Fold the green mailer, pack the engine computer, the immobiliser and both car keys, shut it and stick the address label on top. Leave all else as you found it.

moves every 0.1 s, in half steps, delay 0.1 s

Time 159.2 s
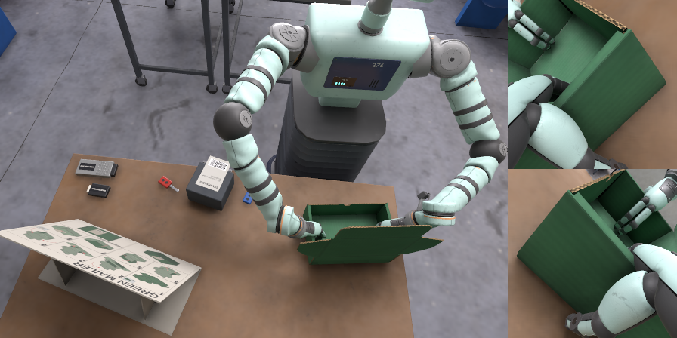C559 R550750338506600501600494504031t513518605i518561605m504560605e490657372 L610749340514599500599486504067t513500604i518421605m503419605e679701387

Lm500500502
Lm500501502
Rt500498500i500502500m500503501
R488520503t500492500i500507500m500508501 Lm500502502
R489520504t500487500i500513500m500513500
R492520504t500483500i500516500m500517500 Lm500503502
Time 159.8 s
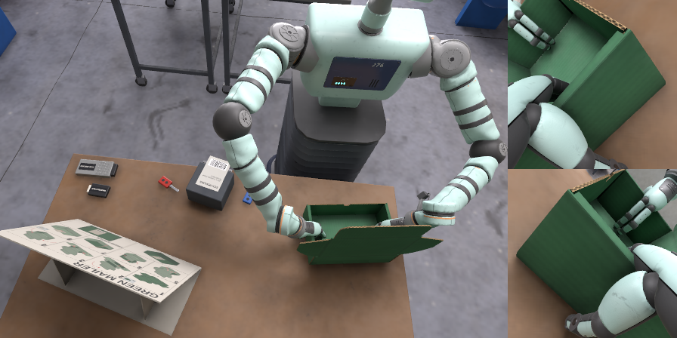C559 R550750338506600500600494504035t513516605i518564605m504563606e490657372 L610749340514599500599486504067t513500604i518421605m503419605e679701387

R492522504501500496500t500486500i500513500
R495522503m500508500 Lm500503502
hold
R495522503
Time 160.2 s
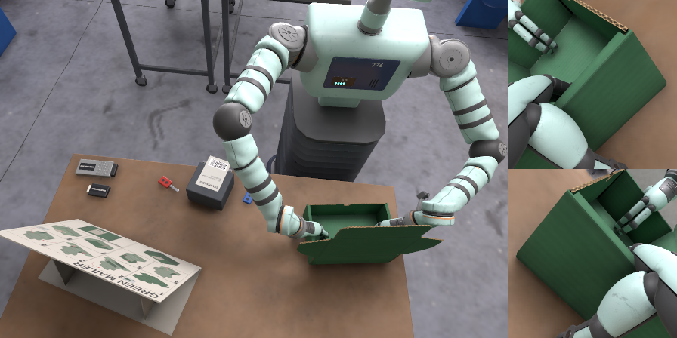C559 R550750338506600501600494503068t513499605i518580606m504580606e491657372 L609749340514599500599486504066t513500604i518421605m503420605e679701387

R498522503 Lm500503501
R498522503498500499500
hold
hold
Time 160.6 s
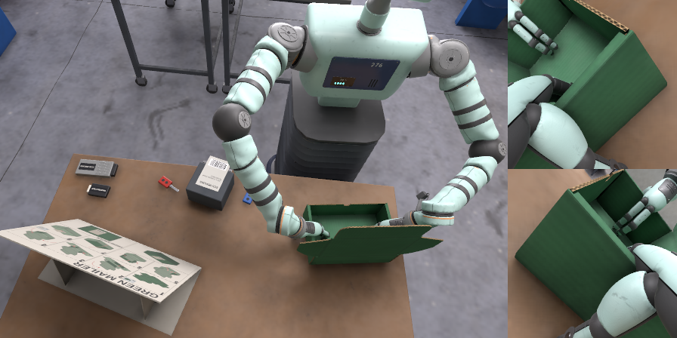C559 R550750338507600500600493503070t513498605i518580606m504581606e491657372 L609749340515599500599485504066t513500604i518422605m503421605e678702387

hold
hold
Lm501503502
R498514503t500497500i500504500m500504500 L504510501t500504500i500496500m501499502
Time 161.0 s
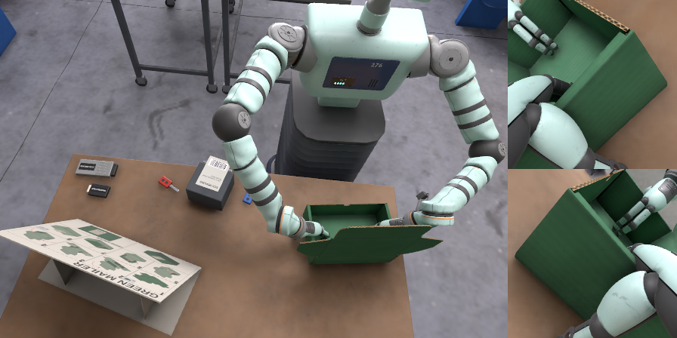C559 R550751338507600500600493503070t513498605i518580606m504581606e491657372 L609749340515599500599485504066t513500604i518421605m503421605e678701387

R498500503 L499500502t500506500i500493500m501496502
R498476503 L496480502501502496500m501495502
R498442503 L499446502499502504500i500498500m500493501
R499414504 L503416505499500514500m500496499
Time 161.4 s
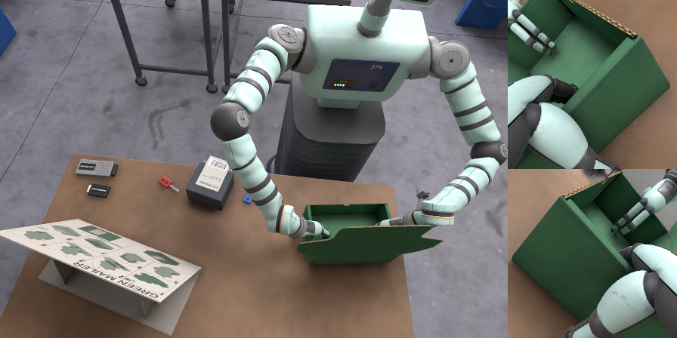C559 R550747338507600501600493503077t513495605i518585606m503584606e490655373 L609746339515599500599485503077t513505604i518415605m504417607e679700386

R501400508 L508402506500500523500m499499498
R491400521500508500500 L513404513499490520500
R466410549501530498500 L523418532500462513500e552470531
R456432565501538498500 L532438546501438506500e564470548
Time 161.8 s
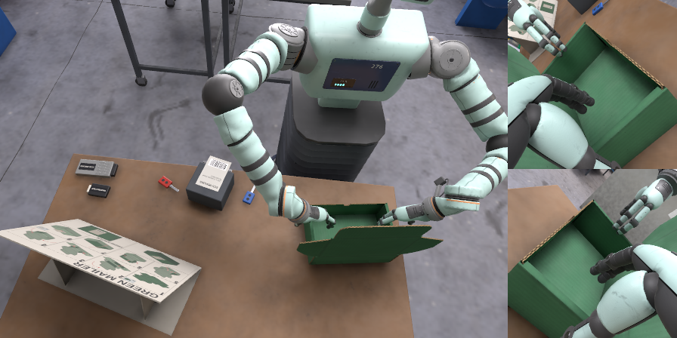C559 R548726341507600499600493498077t513495605i518585606m503584606e486638378 L611726341502600499599498511078t513506604i518415605m503415605e686693387

R473464543503524500500 L541460548502430501500e563470556
R492490514 L552480541502430501500e556472558
R500500500 L565494531502430501500e552472562
L575502524503430500500e549470567
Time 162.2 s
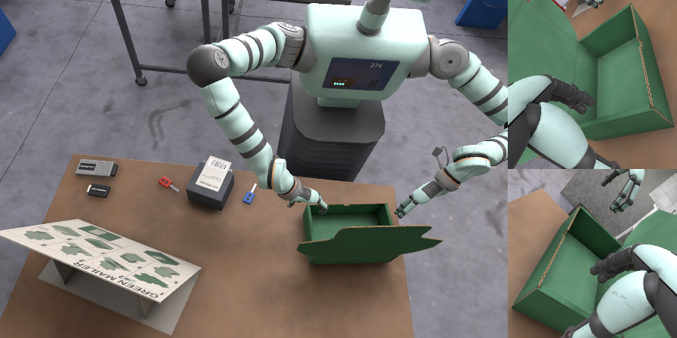C559 R543719348507600499598493482077t513495605i518585606m503584606e478628387 L621719351500600500581500559078t513506604i518415605m503415605e700686400

L588506522501432498500e545466572
L577504518498442499500
L541502513500468500500
L510500503
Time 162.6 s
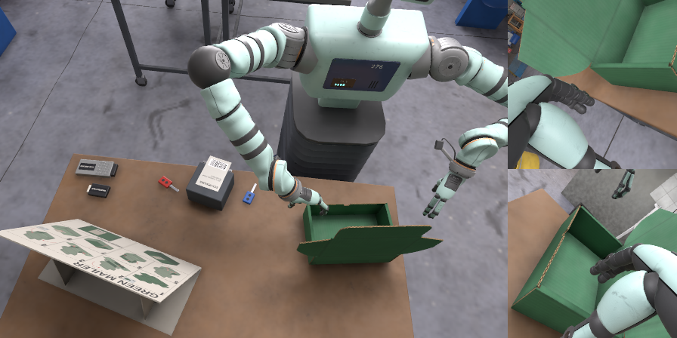C559 R544719348507600499598493483077t513495605i518585606m503584606e479628387 L637720355500600500546500589078t513506604i518415605m503415605e710679415

hold
hold
hold
hold
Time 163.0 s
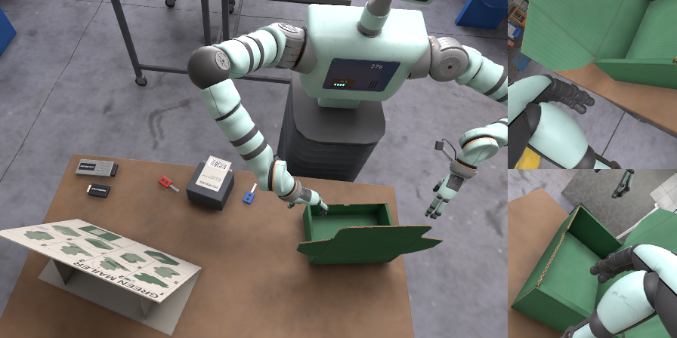C559 R544720348507600499598493483077t513495605i518585606m503584606e479628387 L638720354500600501545500589078t513506604i518415605m503415605e711678416

R501498506 L501498506
R499500504 L501498506
hold
hold
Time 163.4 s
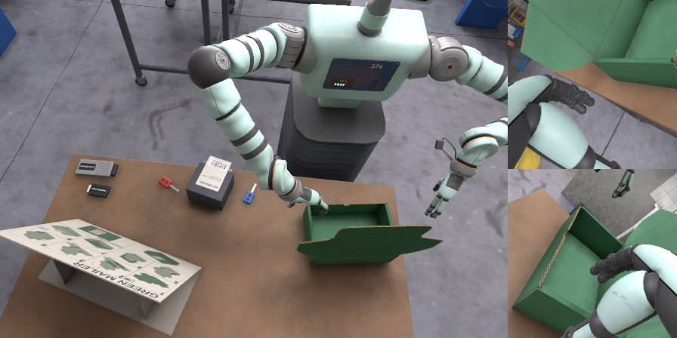C559 R544720348507600499598493483077t513495605i518585606m503584606e479628387 L638720355500600500545500589078t513506604i518415605m503415605e711678416

hold
R504498501498500499500
R517500501497502495500
R536500500493504489500
R557500499491506483500
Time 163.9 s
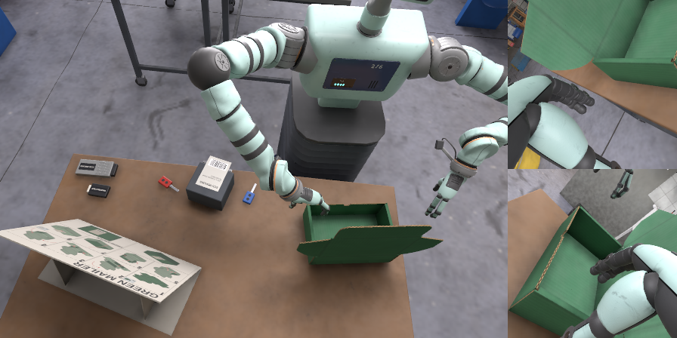C559 R545720348509600498598491482077t513495605i518585606m503584606e478629386 L638720355500600501545500589078t513506604i518415605m503415605e711678416

R574498498489510478500
R585494496487514474500
R588488496488520470500
R583480495491528470500e490590487
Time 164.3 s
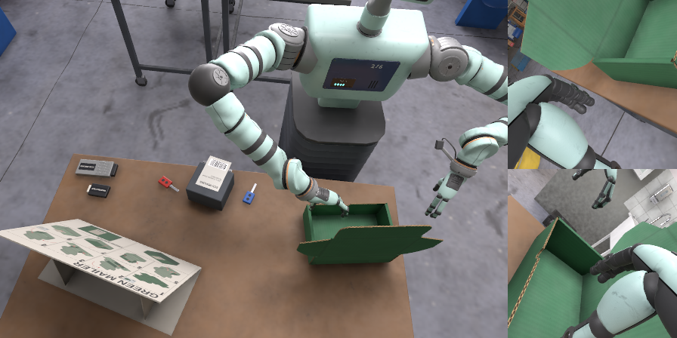C559 R561720346522597489594476476077t513495605i518584606m504584606e478638383 L638720355500600501545499589078t513506604i518415605m503415605e711678416

R570474492493536471500e487602494
R549472490496544476500e483612505
R526470490501548480500e482620516
R496474492507550485500e480622528
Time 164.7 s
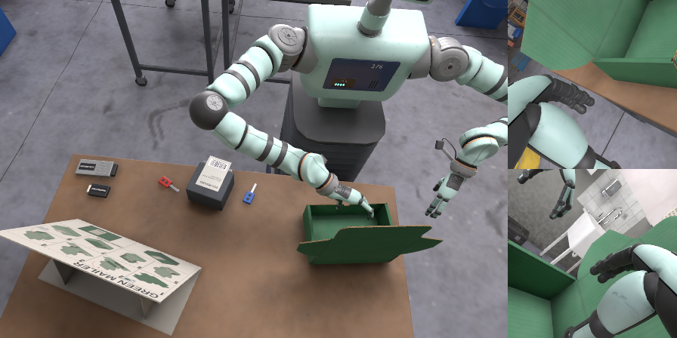C559 R577715344536590477578457455077t513495605i518584606m504584606e477658381 L638720355500600501545500589078t513506604i518415605m503415605e711678416

R467482494513550493500e480622541
R438492497518548499500e480616553 L499498502
R417502505521546506500e484608564
R401510515524542512500e487598571
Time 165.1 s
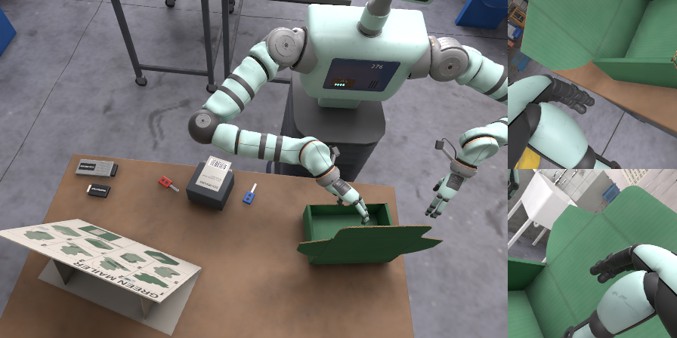C559 R571711342532591474554460426077t513495605i518584606m504584606e472682389 L638720355500600501545500589078t513506604i518415605m503415605e711678416

R392516526524536514500e487586577
R388520534523530519500e489574578
R389522539522524520500e493562576
R398520541521518519500e495548570
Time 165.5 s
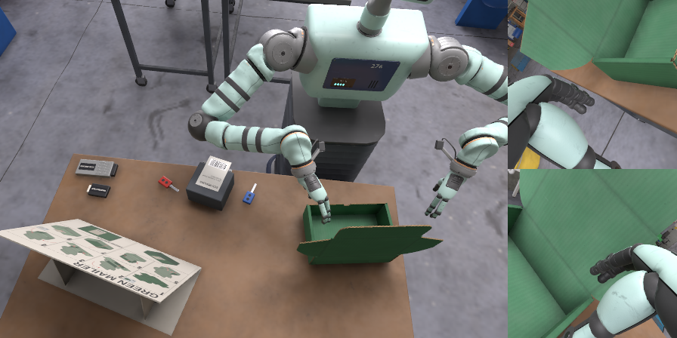C559 R548715347517597484534479408077t513495605i518584606m504584606e469701406 L638720355500600501545500589078t513506604i518415605m503415605e711678416

R409518540519516518500e497536559
R424514537515512517500e498526547
R445510530512508514500e500518536
R465504521508504509500e499508520
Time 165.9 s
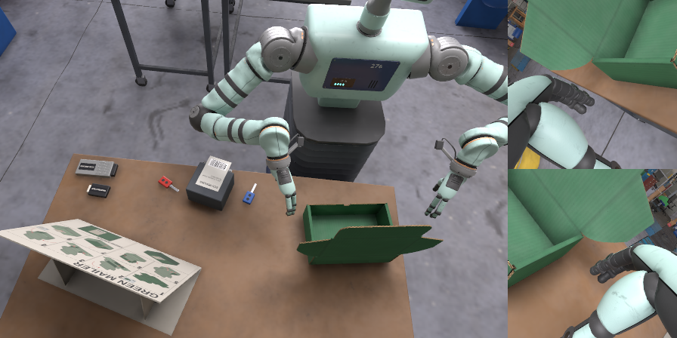C559 R528719355504600496525496403077t513495605i518584606m504584606e467709420 L638720355500600501545500589078t513506604i518415605m503415605e711678416

R484500510e499502507
hold
hold
hold
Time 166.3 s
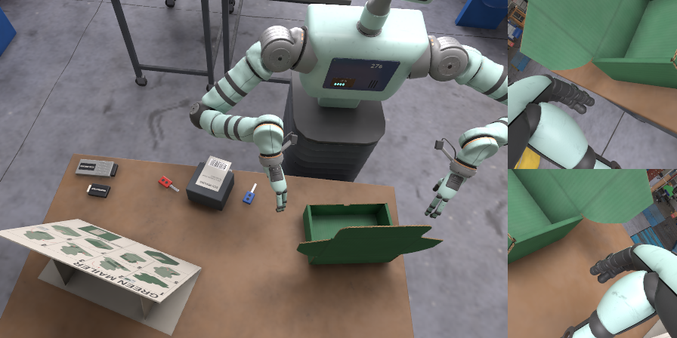C559 R523720358500600500523500403077t513495605i518584606m504584606e467710423 L638720355500600501545499589078t513506604i518415605m503415605e711678416

hold
B500497498
B501491494
B501483489
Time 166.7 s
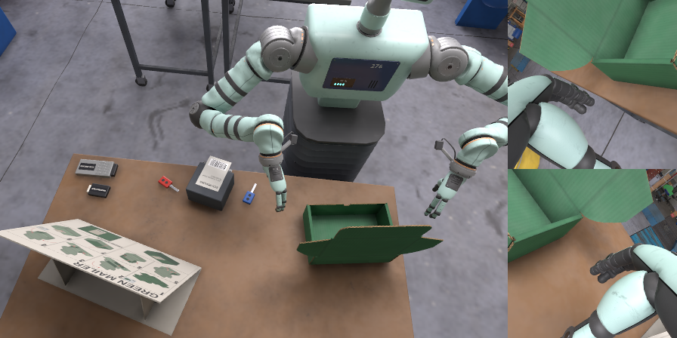C559 R522720358500600500523500403077t513495605i518584606m504584606e466710423 L637720355500600501546500589078t513506604i518415605m503415605e710678416

B502475484
B503467479
B503459475
B503452470
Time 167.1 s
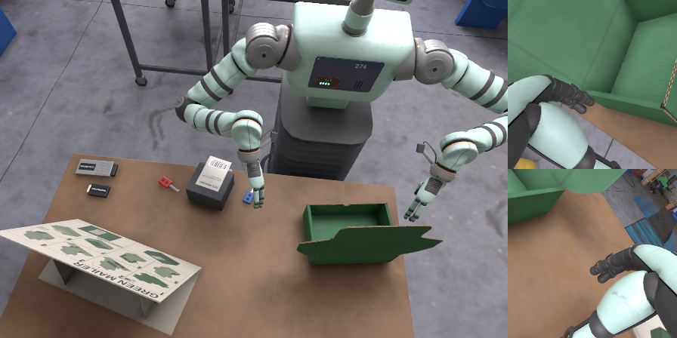C559 R504720361500600500518500402077t513495605i518584606m504584606e454710428 L619720351500600501550500586078t513506604i518415605m503415605e698678409

B503447466
B503442463
B503437461
B503434458
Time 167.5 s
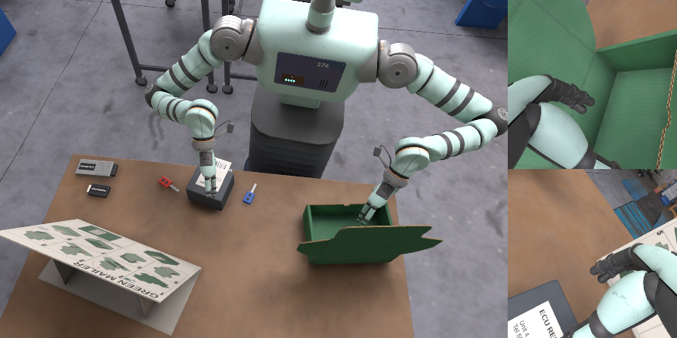C559 R471720370500600500507500400077t513495605i518584606m504584606e429710441 L583720348500600501559500581078t513506604i518415605m503415605e669678397

B503432457
B503431456
B503430456
B503431456
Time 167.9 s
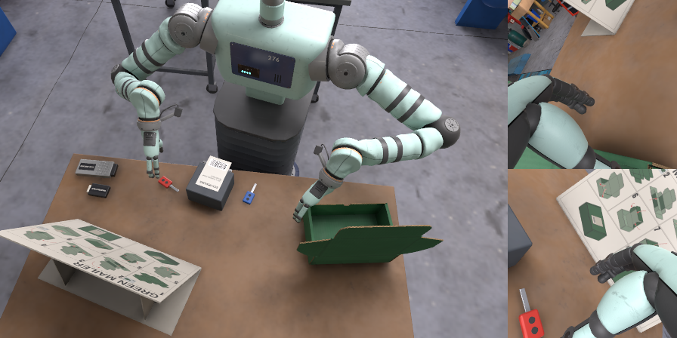C559 R430720386500600500494500400077t513495605i518584606m504584606e399710462 L538720349500600501569499572078t513506604i518415605m503415605e631678387

B503433457
B503436459
B503440462
B503444465
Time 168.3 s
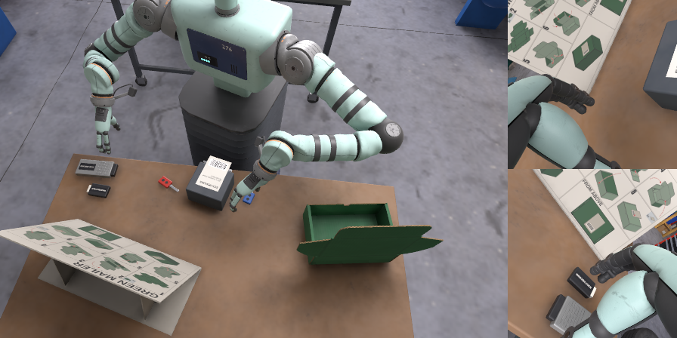C559 R393720407500600500481500402077t513495605i518584606m504584606e372710486 L496720356501600500578499562078t513506604i518415605m503415605e592678382

L504498501500500500500 B503450468
B503456472
B502463476
B502471481
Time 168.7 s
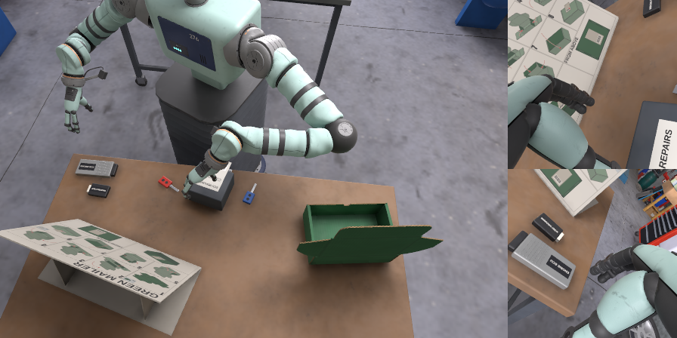C559 R367720425500600500472500404077t513495605i518584606m504584606e353710507 L465720365501600500584499555078t513506604i518415605m503415605e562678381

B502478486
B501486492
hold
hold
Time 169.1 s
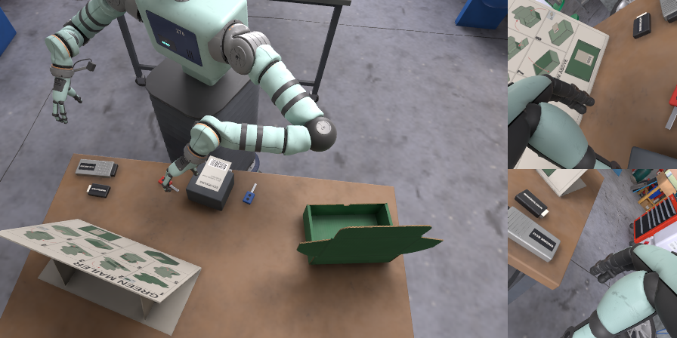C559 R358720432500600500468500405077t513495605i518584606m504584606e345710516 L454720369501600500586499552078t513506604i518415605m503415605e549678381

hold
R520516465500494500500
R534538432500486500500
R539546419500484500500
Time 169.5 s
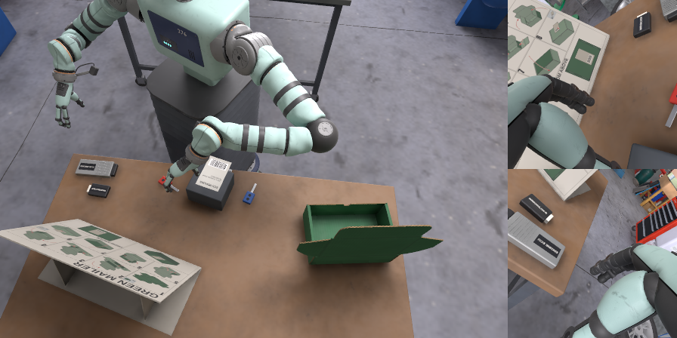C559 R362723426500600500472500404077t513495605i518584606m504584606e346712514 L455720369501600500586499552078t513506604i518415605m503415605e548678381

R542544418499484502500
R545542418499484502500e537528432
R545544418497484500500e538524433
R544544420497484500500
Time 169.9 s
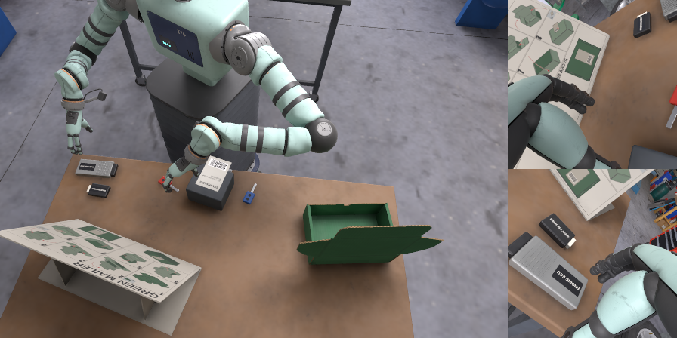C559 R371734408500600501483501401077t513495605i518584606m504584606e353718497 L454720368501600500586499552078t513506604i518415605m503415605e548678381

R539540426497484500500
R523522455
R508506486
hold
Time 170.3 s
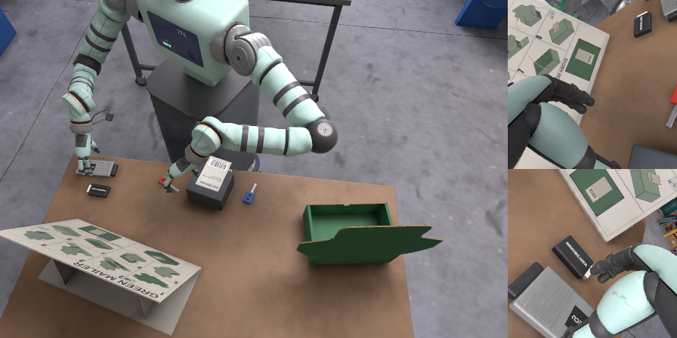C559 R377741395500600500492500400077t513495605i518584606m504584606e358720486 L455720368501600501586499552078t513506604i518415605m503415605e549678381

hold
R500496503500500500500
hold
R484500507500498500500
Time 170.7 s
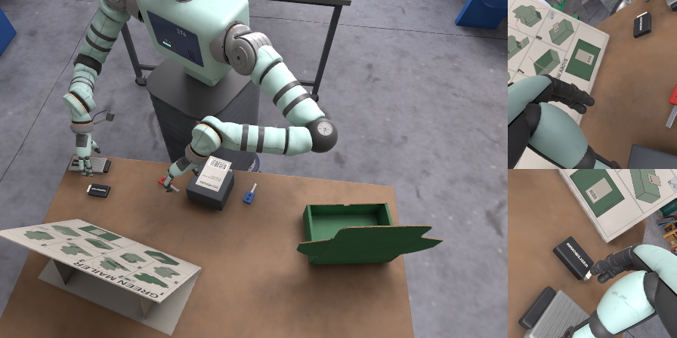C559 R377741395500600500492500400077t513495605i518584606m504584606e359720486 L455720368501600500586499552078t513506604i518415605m503415605e549678381

R454506522
R450514527500498500500
R475520516
R495526506
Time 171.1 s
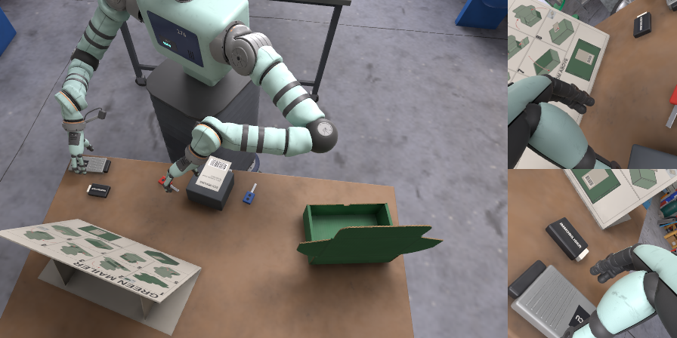C559 R370744399500600500493500400077t513495605i518584606m504584606e355719491 L454720368501600501586499552078t513506604i518415605m503415605e549678381

R502528501
R502526501
R500520503
R500512503
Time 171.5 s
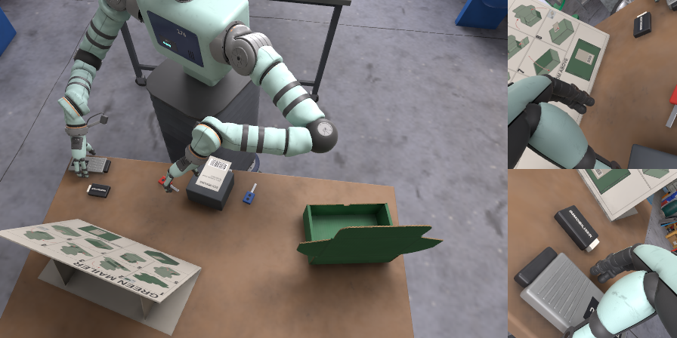C559 R370750399500600500493500400077t513495605i518584606m504584606e357721493 L455720368501600501586499552078t513506604i518415605m503415605e549678381

hold
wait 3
R499498502
R496496502
hold
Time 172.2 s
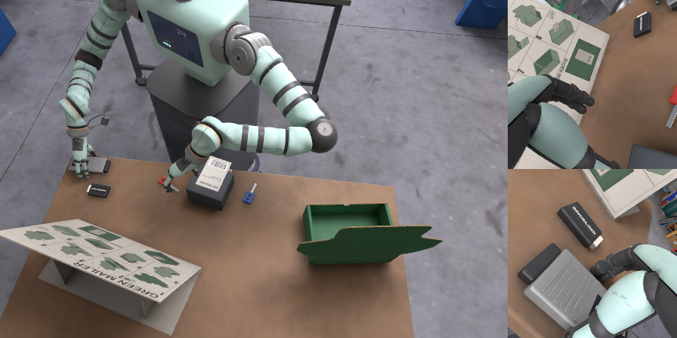C559 R370751399500600500493500400077t513495605i518584606m504584605e357721493 L455720368501600501586499552078t513506604i518415605m503415605e549678381

hold
hold
Rt500504500i500495500m500495500
Rt500510500i500490500m500489500
Rt500510500i500489500m500489500
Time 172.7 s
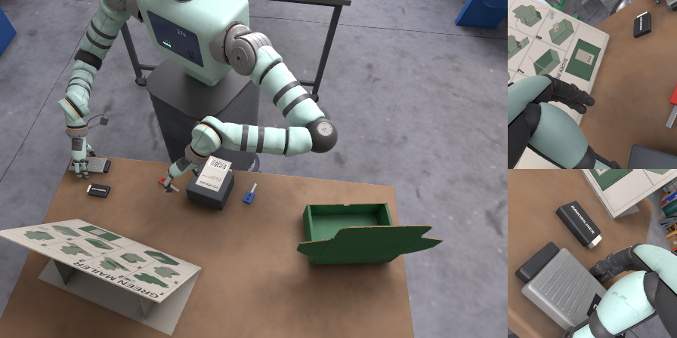C559 R369751399499600500493500400072t513497605i518581606m504582605e357721493 L455720368501600501586499552078t513506604i518415605m503415605e549678381

Rt500509500i500491500m500490500
Rt500502500i500497500m500495500
Rt500498500i500502500m500500499
Rt500515499i500492499m500495499
Rt502532495i499480498m500490498
Rt503544488i499472494m500485497
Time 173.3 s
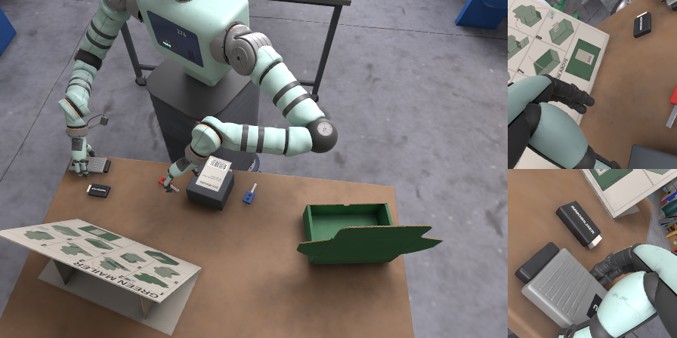C559 R369751399499600500493500400056t513504605i518573606m504573605e357721493 L455720368501600501586499552078t513506604i518415605m503415605e549678381

Rt503541489i499473495m500485497
Rt503542487i499471493m500482496
Rt503539489i500473495m500483497
R500492503t503534492i500477496m500485497
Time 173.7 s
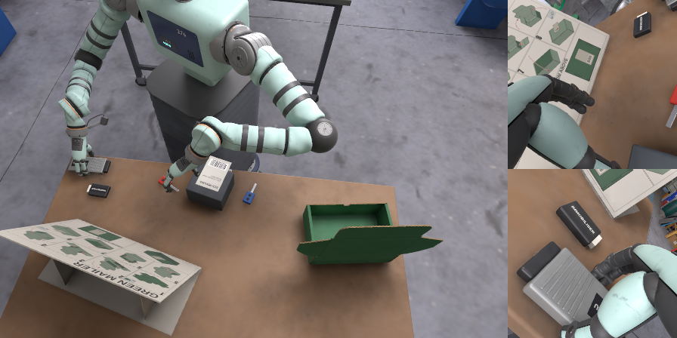C559 R369751399500600500493500400051t513507605i517571605m503572605e357721493 L455720368501600501586499552078t513506604i518415605m503415605e549678381

R500484503t502527495i500482497m501489498
R499458502t501519498i500487499m501492499
R500420500t500513499i500491500m500494500
R499406504500502500500t500510500i500494500m500495500
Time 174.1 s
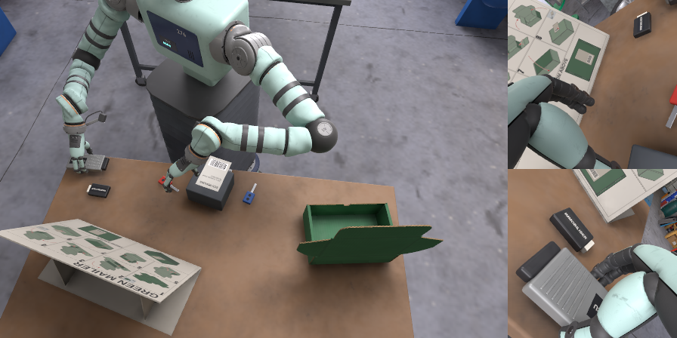C559 R369745399500600500493500400053t513506605i518571605m504571605e356720492 L454720368501600501586499552078t513506604i518415605m503415605e549678381

R497422510500506500500t500507500i500495500m500496500
R488440521500512500500t500514499i500491499m500493499 L475504506500492500500
R477450538500514500500t501527496i499484498m500490498 L430518511500476500500
R463458555500514500500t503541489i499475495m500485496 L396526512500464500500
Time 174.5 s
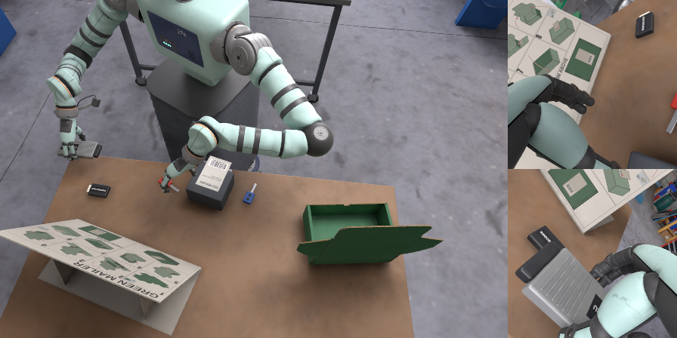C559 R367729402499600500487500401053t513505605i518571605m504571606e351715490 L451722369501600501583499556078t513506604i518415605m503415605e546680380

R453464572501514498500t503543488i499474494m500484496e477486558 L385526513498462499500
R444468589501514498500t503540489i500475495 L385526516497462500500
R436472605500514500500t502534492i500478496m501486497 L388526518497462500500
R429478620500514500500t501528495i500483498m501489498e487470625 L389526517499462502500
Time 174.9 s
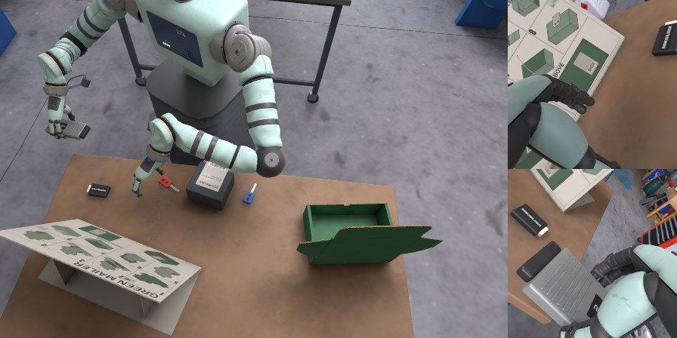C559 R356722418500600499477499403052t513506605i518570605m503571605e346712503 L426729371501600501563498577078t513506604i518415605m503415605e516697373

R421484631503514500500t500520498i499488499m500492499e506470640 L389526517498462503500
R436490605502512501500t500515499i499491500m500493499 L391528515497462500500
R472494552502506501500t500511499i500494499m500495499 L390530512499462502500
R494498511t500509500i500495500 L392530511499462502500
